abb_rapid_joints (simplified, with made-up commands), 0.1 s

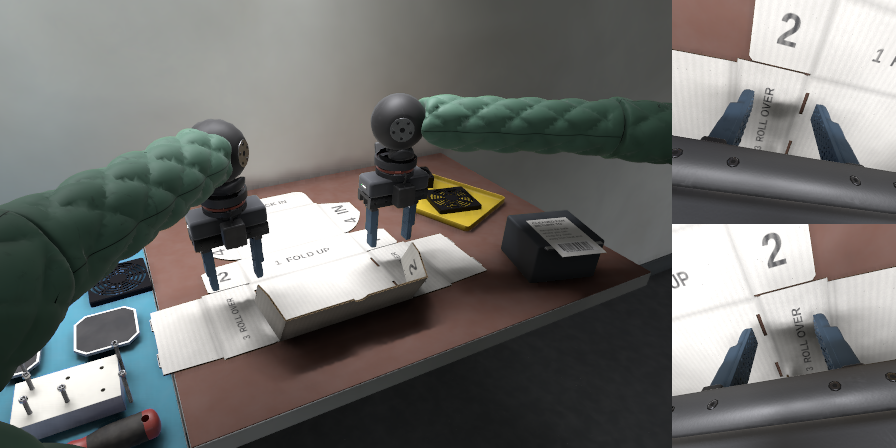R joints 95 15 -89 82 95 -91 67, 843 103 868, -1 3 -100, -1 -100 -3, 60. L joints 112 52 -114 92 104 -82 37, 842 382 867, 0 -3 -100, 3 -100 3, 60. Torso joints 463. Base. Camera 218 493 1317, 79 -36 -50, -42 -91 0
T_ROB_R: MoveAbsJ [95.1,15.1,-89.4,81.5,95.1,-91.1,67.3], v10, fine, tool0;
T_ROB_R: g_MoveTo 59.5;
T_ROB_L: MoveAbsJ [112.3,52.2,-114.2,91.9,104.2,-82.2,37.5], v10, fine, tool0;
T_ROB_L: g_MoveTo 60.4;
Set_torso [462.6];
Set_base [0.0,0.0,0.0];

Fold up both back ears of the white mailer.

T_ROB_R: MoveAbsJ [94.6,15.0,-89.4,77.0,94.9,-89.8,62.1], v300, fine, tool0;
T_ROB_L: MoveAbsJ [110.0,50.3,-112.9,85.8,105.2,-81.7,32.7], v300, fine, tool0;
